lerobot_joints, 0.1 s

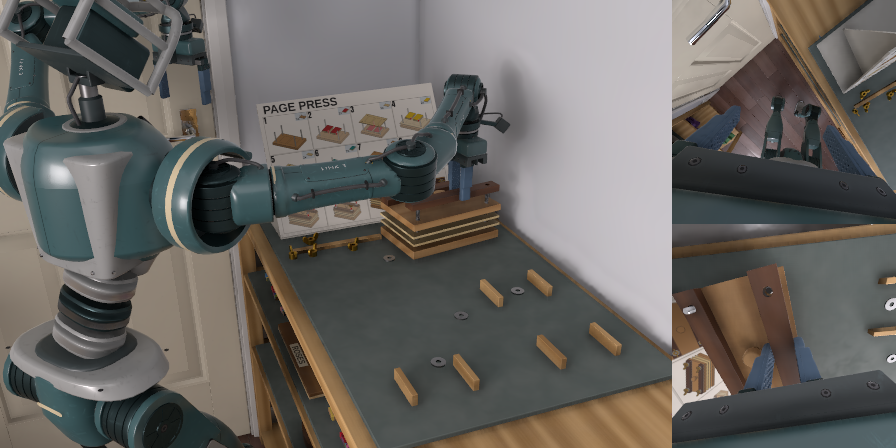R joints 91 49 -78 60 84 -102 43, 561 -415 130, -1 0 -100, -53 -85 0, 27. L joints 138 37 -106 100 -51 98 -120, 389 150 310, 0 0 -100, 0 -100 0, 110. Torso joints 370. Base. Camera -705 -947 708, 75 50 -43, 54 -84 -4
{"right_j1.pos": 90.7, "right_j2.pos": 48.6, "right_j3.pos": -77.8, "right_j4.pos": 59.6, "right_j5.pos": 84.0, "right_j6.pos": -101.6, "right_j7.pos": 42.8, "right_grip.pos": 25, "left_j1.pos": 138.0, "left_j2.pos": 36.7, "left_j3.pos": -106.3, "left_j4.pos": 99.7, "left_j5.pos": -50.7, "left_j6.pos": 97.7, "left_j7.pos": -119.8, "left_grip.pos": 100, "t1.pos": 370.2, "forward.pos": 0.0, "left.pos": 0.0, "turn_left.pos": 0.0}

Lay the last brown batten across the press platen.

{"right_j1.pos": 90.1, "right_j2.pos": 48.8, "right_j3.pos": -77.8, "right_j4.pos": 59.9, "right_j5.pos": 83.9, "right_j6.pos": -101.1, "right_j7.pos": 42.9, "right_grip.pos": 19, "left_j1.pos": 138.1, "left_j2.pos": 36.7, "left_j3.pos": -106.3, "left_j4.pos": 99.8, "left_j5.pos": -50.7, "left_j6.pos": 97.7, "left_j7.pos": -119.8, "left_grip.pos": 100, "t1.pos": 370.3, "forward.pos": 0.0, "left.pos": -0.1, "turn_left.pos": 0.0}
